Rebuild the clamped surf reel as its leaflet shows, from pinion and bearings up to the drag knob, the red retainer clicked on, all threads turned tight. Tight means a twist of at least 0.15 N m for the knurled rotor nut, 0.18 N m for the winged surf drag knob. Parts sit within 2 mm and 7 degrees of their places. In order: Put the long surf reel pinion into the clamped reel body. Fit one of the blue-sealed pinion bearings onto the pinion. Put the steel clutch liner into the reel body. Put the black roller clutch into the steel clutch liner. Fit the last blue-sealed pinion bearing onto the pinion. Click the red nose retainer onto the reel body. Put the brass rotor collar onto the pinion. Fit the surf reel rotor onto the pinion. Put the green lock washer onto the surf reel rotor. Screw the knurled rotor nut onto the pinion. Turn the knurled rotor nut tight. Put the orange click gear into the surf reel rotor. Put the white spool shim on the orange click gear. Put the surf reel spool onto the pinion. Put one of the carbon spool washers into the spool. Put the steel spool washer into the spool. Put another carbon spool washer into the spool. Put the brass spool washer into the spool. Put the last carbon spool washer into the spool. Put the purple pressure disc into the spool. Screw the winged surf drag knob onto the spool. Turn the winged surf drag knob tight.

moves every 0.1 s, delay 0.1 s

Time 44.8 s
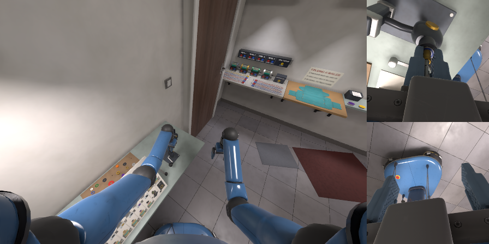C547 R557686347500600500600500498094e553653272 L474711376500600501590500457015e457638300

L498520498499504500500
L498520498499484500500
L499520498499475500500
L499520498500474500500
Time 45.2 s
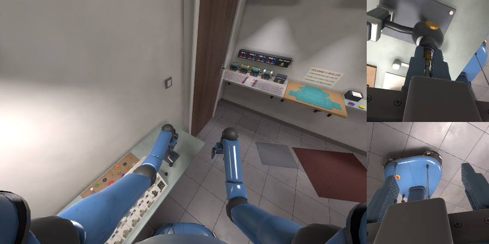C547 R557686347500600500600500498094e554653272 L474711376500600500591500459013e457638300

L500520498500484500500
L500520498500494500500
hold
hold
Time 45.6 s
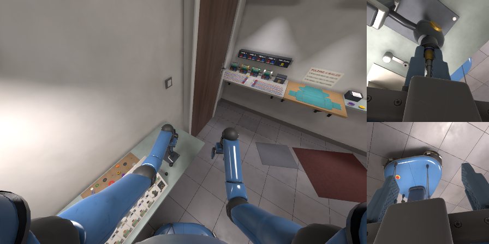C547 R557686347500600500600500498094e554653272 L474711376500600501597500477013e457638300

hold
L501510501500499500512
L502500503
L502494504
L501486502
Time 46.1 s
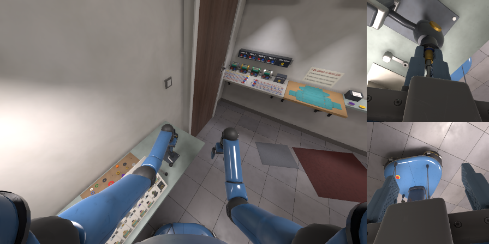C548 R557686346500600500600500498094e554653271 L475710375500600500598500478014e458638298

L500474499
L500465497500500500500
L500460498
L499461500
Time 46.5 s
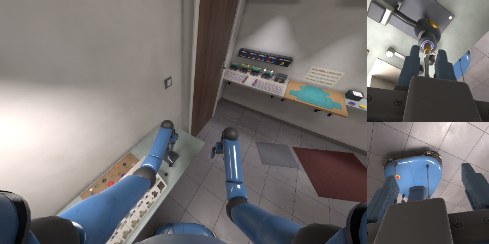C548 R557686346500600500600500498094e554653270 L475700375500600500598500478025e457639297

L495470501500501500500
L488481499500503500500
L476492496499508500500
L466501494499514500500
